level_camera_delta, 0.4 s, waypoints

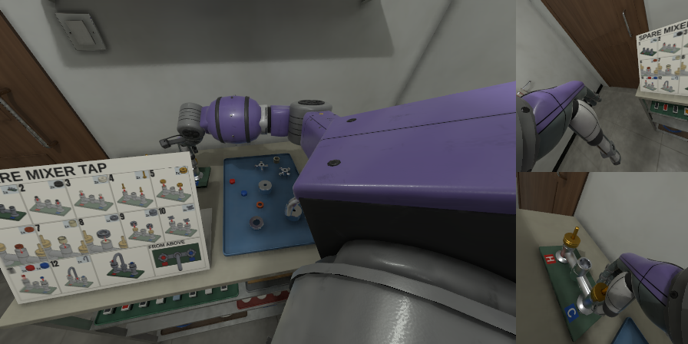R -243 396 487, 0 100 1, -61 -1 79, 33, tips 15 21 124, 24 69 125, 6 69 125, -10 40 65. L -423 164 -171, 0 100 0, 86 0 -51, 96, tips 15 12 123, 21 -106 124, 4 -106 125, -13 -107 122. Base. Head -60 43. Camera 483, 0 68 74, 100 0 0

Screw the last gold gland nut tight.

R500500500500539500483t502530490i498484495m499484494r500500496 L500500500 E501500
